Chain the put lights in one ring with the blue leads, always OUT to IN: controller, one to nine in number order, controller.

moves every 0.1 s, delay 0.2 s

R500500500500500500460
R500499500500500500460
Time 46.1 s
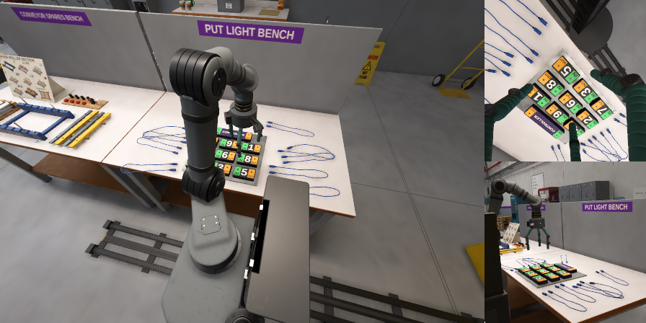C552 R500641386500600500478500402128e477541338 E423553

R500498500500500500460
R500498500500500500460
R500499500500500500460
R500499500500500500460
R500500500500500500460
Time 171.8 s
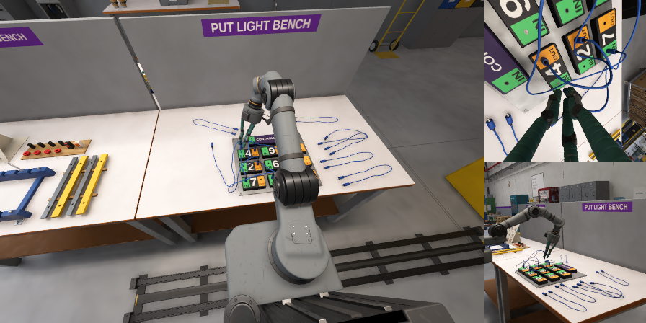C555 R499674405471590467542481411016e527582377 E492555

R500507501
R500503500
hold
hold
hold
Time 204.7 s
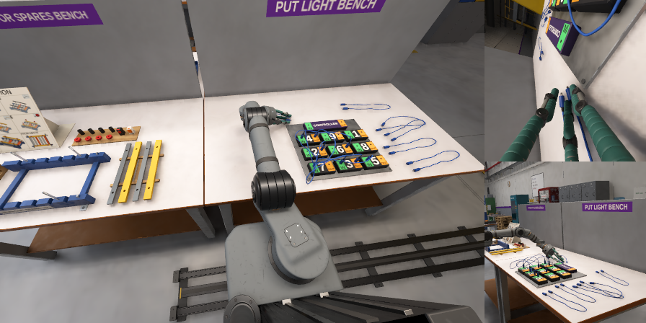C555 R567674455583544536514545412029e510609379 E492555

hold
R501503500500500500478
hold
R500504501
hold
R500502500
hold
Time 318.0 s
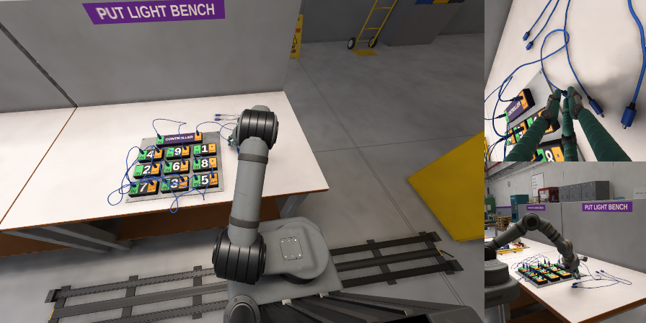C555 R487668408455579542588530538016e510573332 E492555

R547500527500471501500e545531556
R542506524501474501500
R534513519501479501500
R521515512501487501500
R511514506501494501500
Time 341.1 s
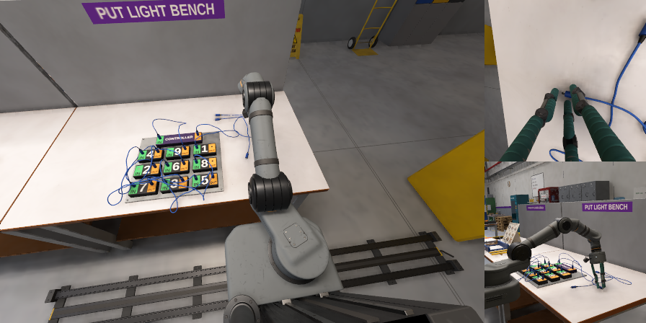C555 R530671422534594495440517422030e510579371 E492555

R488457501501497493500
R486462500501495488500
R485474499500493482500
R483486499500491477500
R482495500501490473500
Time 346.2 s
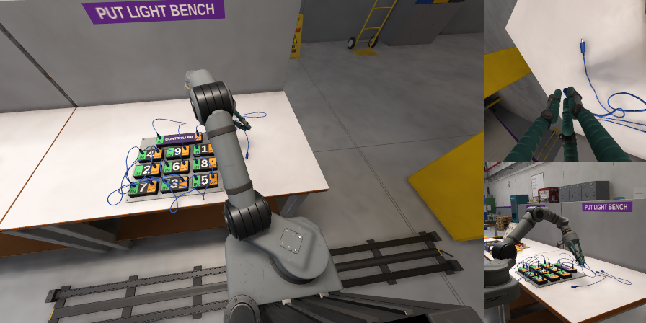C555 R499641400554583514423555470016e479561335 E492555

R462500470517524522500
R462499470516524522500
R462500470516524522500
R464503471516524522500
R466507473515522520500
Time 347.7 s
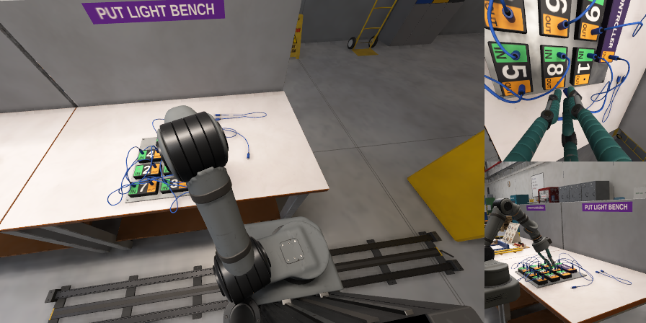C555 R462651372505590543420478555016e480551296 E492555

R500506500500500497500
R500512500500500494500
R499516500501500493500e487508509
R499517500501500494500e487509510
R500514500500499496500e492508506
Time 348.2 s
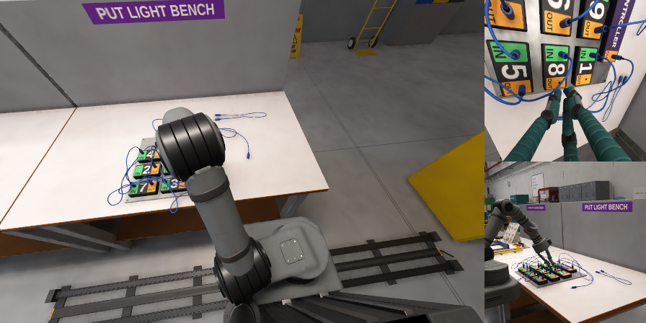C555 R462655372510590543419483555016e476553299 E492555

R500508499
hold
hold
hold
hold
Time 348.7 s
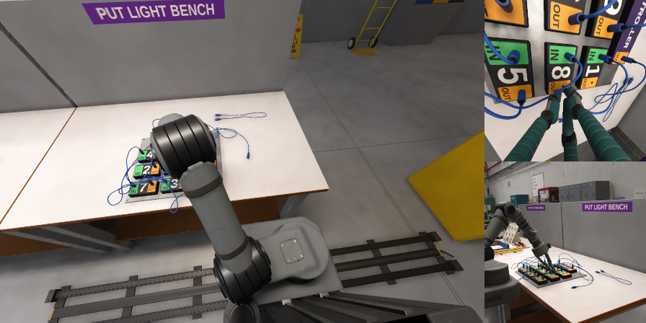C555 R461660372514589543417486555016e474556300 E492555

R500500500
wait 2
R499502500
R499503500
R499504500
R500505500e498500505
R500504500
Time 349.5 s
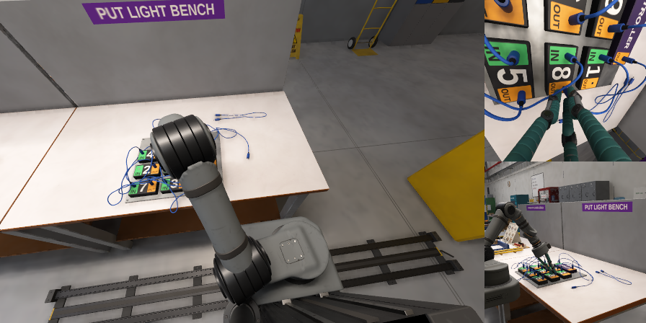C555 R461661372514589543417486555016e473556301 E492555

R500503500
hold
R500502500
hold
hold
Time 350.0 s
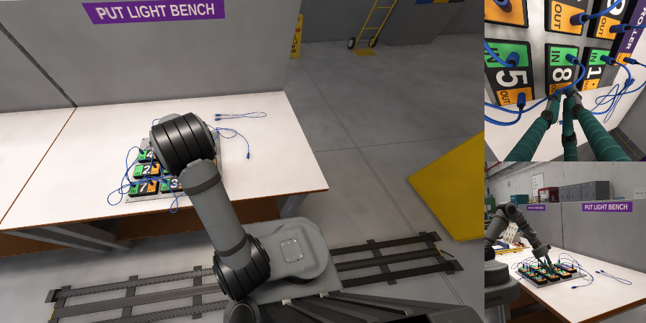C555 R461662372514589544417486555016e473556302 E492555

R500504500
R500506500
R501508500
R501510500
R501512500
R502513500
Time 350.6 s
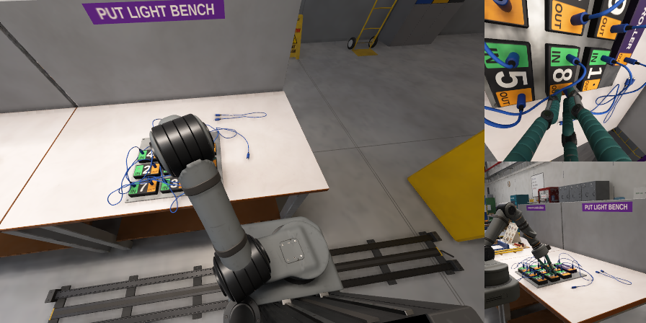C555 R461663372514588545417485554016e472557302 E492555

R502512500
hold
R501509500498501500500
hold
hold
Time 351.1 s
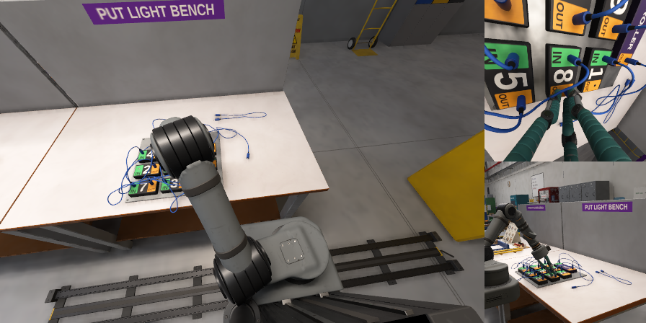C555 R461664372513588545417485554016e472557302 E492555

R501505500498500500513
R500501500
hold
R500498500
R499495498
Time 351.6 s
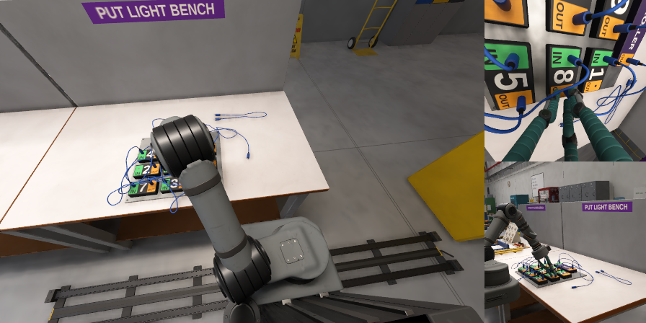C555 R461664372513589544417486554028e473557302 E492555

R498489497
R499478496500500501500
R500467498500499503500
R501460508500497507500
R504460519500495510500
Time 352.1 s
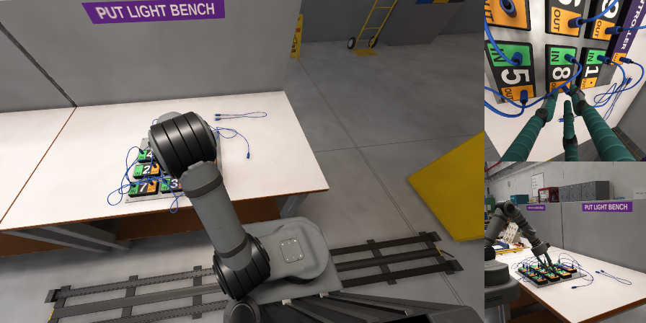C555 R461654370511589544417484554029e476551298 E492555

R506472531500493513500
R507485540500492515500
R508494544500492515500
R509498543501493515500
R509500541501494514500
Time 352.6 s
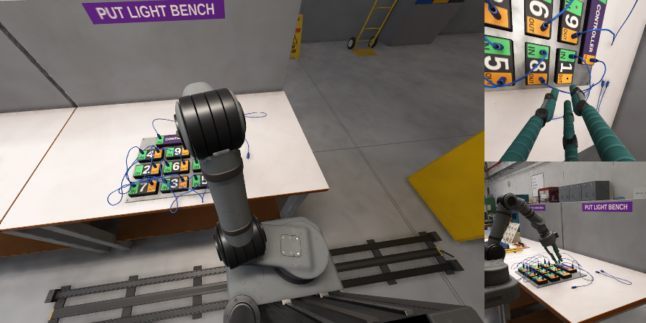C555 R464641387486589544417465544029e489544306 E492555

R510500543501493514500
R510500549501492517500
R511500556502491519500
R512500561502490521500
R513500562502490522500
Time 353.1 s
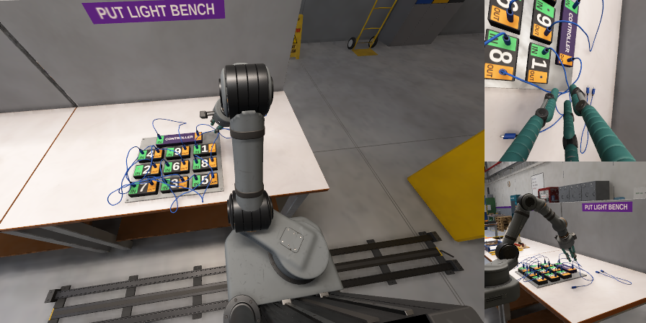C555 R469642411457580541425442533029e503548332 E492555

R514504562502491522500
R513509558503491520500
R511521547503492518500
R509534537502494515500
R506543528501496512500
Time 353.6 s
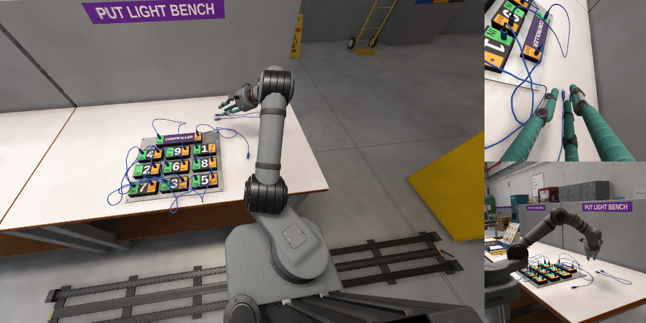C555 R476646441425558532445419520029e524573367 E492555

R505544521501497510500
R503535514501498507500
R503523508501499504500
R501512503501500502500
hold
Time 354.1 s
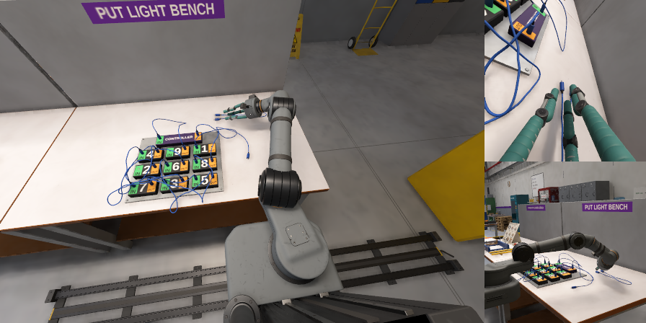C555 R478665451415545527457411515029e533603380 E492555

hold
hold
hold
R492502503
R482505507
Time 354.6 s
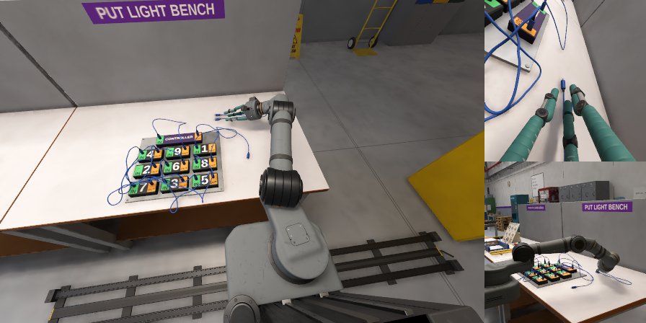C555 R478666452415545527458410515029e534604381 E492555

R472509509501500500500
R469512511502500500500
R474512509
R485511506
R494508504
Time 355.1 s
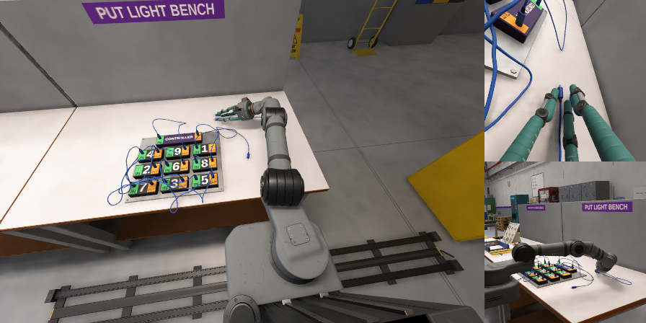C555 R465670456415544527458410514029e527614382 E492555

R496505502
hold
hold
hold
R500501500
hold
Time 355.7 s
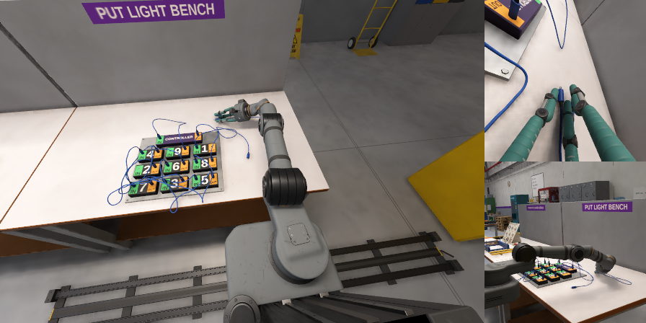C555 R463673457415544528458410514029e526619382 E492555

R500502500
R500503500
R500500500
hold
hold
hold
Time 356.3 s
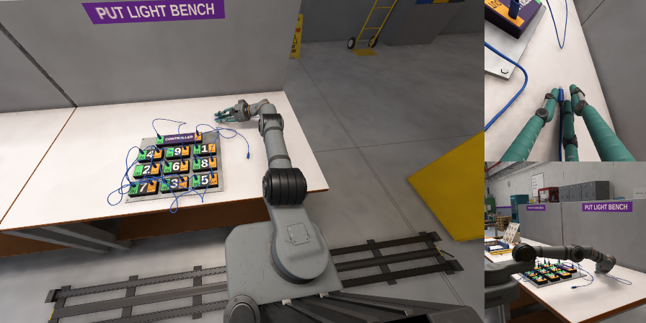C555 R463673457415544528458410514029e526619382 E492555

hold
hold
R500502500500500500477
R500503500
R500503500
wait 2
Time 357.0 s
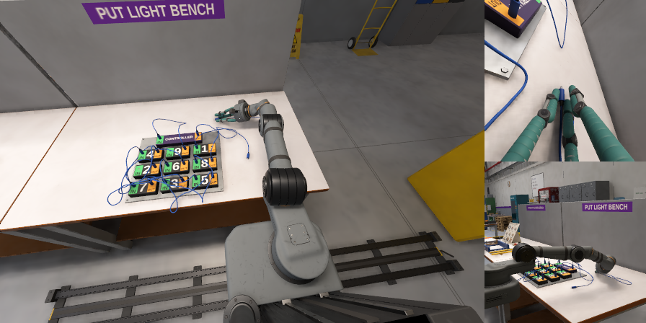C555 R463673457415544528458410513019e526620382 E492555

hold
hold
hold
hold
hold
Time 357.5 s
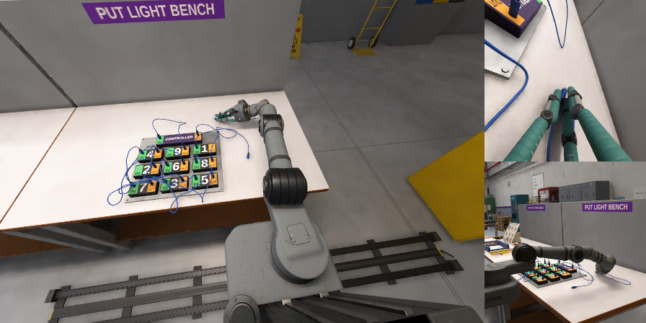C555 R463673457415544528458410514016e526620382 E492555

hold
R500497500
R500491499500499500500
R499479497501497496500
R499467493502495491500
R499455487503493485500
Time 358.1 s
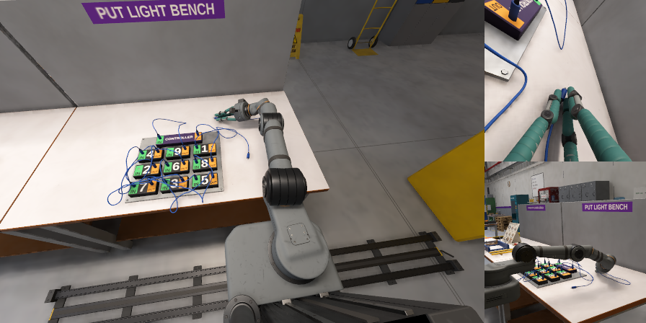C555 R463669457415545527456411512016e525615382 E492555

R498449482503490480500
R498450478503488477500
R498457475504488475500
R498471470504488474500
R496484463504487473500
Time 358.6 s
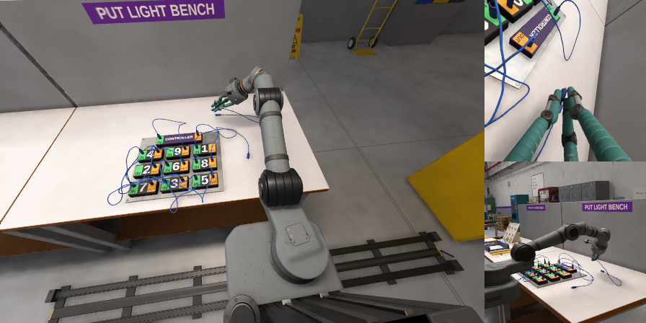C555 R462645447433572517427432497016e517584376 E492555

R496494459505487472500
R496498457505486471500
R496500456505486470500
R496500456505487470500
R497500456504487470500
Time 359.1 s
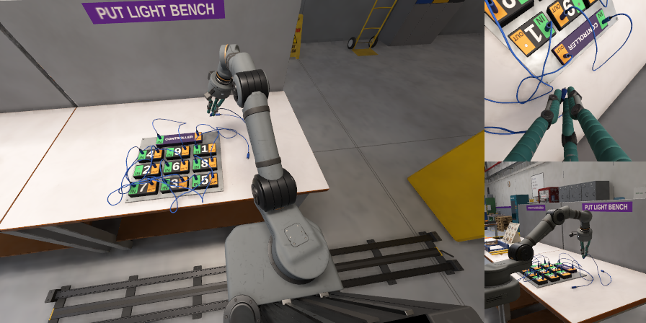C555 R460640426472595514407477471016e499566360 E492555

R496500456504486471500
R496504459505487472500
R497508462505488473500
R497516468504490477500
R497523476503492482500
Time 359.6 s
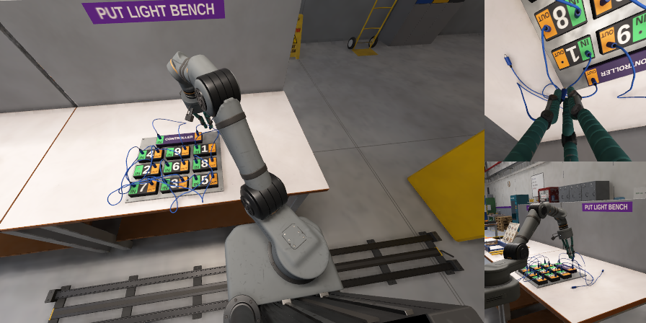C555 R458642404518596522418527450016e480559342 E492555

R498522485502495488500
R499516491501498494500
R500508496500499498500
hold
hold
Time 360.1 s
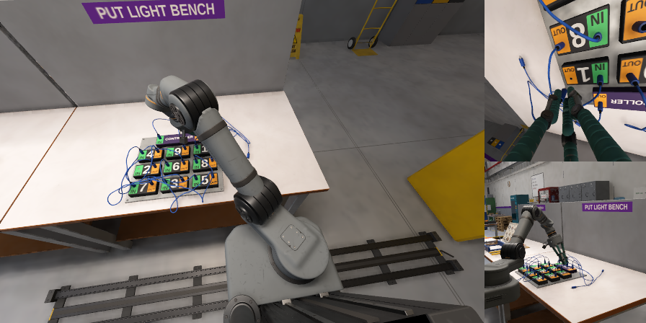C555 R457651396534590527429544445016e470562337 E492555

hold
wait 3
R500501500501500500500
R500506500503500501500
R499511500505500503500
R499516499506500504500
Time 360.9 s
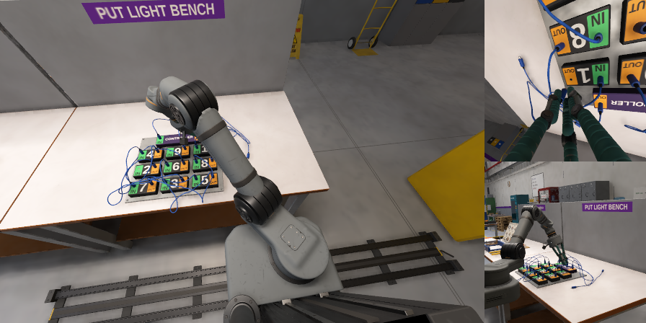C555 R457652396533590529429544445016e470562336 E492555

R499518499506500503500
R499514499503499502500
R499508500
R501504500500500501500
hold
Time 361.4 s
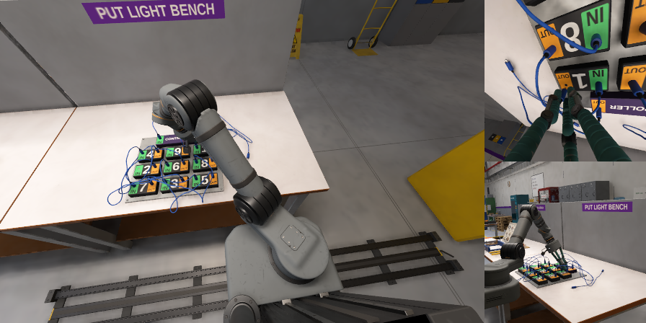C555 R456659395529589536427545448016e470561335 E492555

hold
hold
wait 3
R500501500
R500502499
R500504499
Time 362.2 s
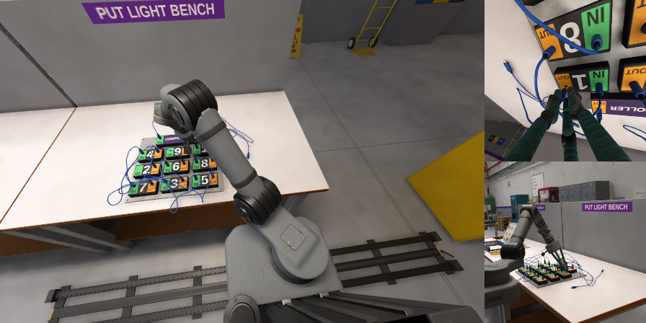C555 R456660395529589536427544448016e470561335 E492555

R500505500
R500508500
R501511500
R501511500
R501511500
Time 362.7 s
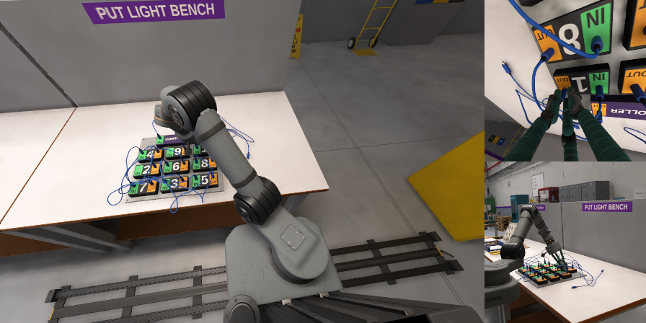C555 R456663395529589536427545448016e469562336 E492555

R501509500
hold
hold
hold
hold
hold
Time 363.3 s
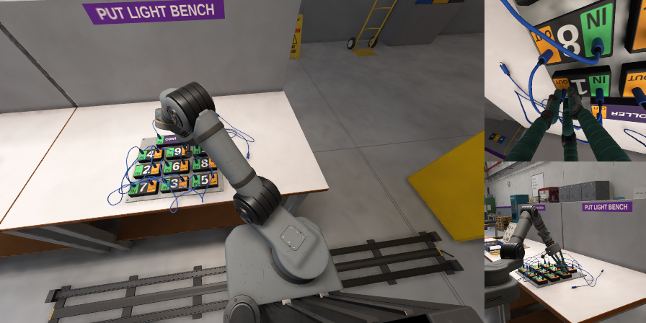C555 R456664396529588537427546449016e468563336 E492555

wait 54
R501504500498501500513
R500500500
R500499500499500501500
R500497500
R499495498
R497491498
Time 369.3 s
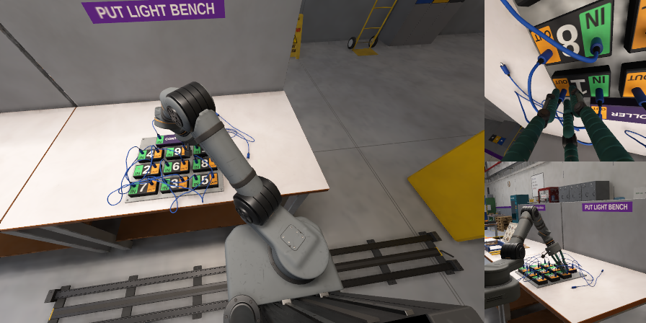C555 R457663395529589536427545448029e469562336 E492555

R496481497501501501500
R496470498502502504500
R499462504504505509500
R504460514506508513500e525478489
R508469524507512519500e530481494
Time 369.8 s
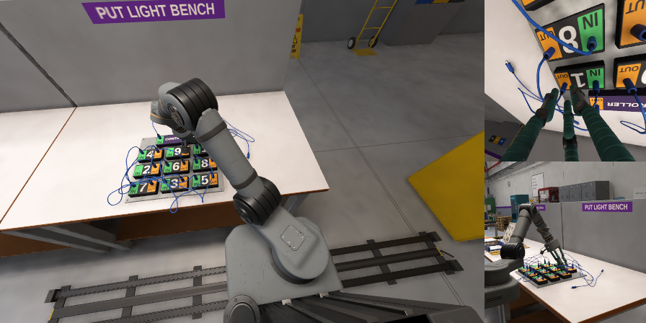C555 R455653394526589537424542451029e474555331 E492555

R509480532507514524500
R512491539507515527500
R513499542507515529500
R512502541505515531500
R511502540503514531500
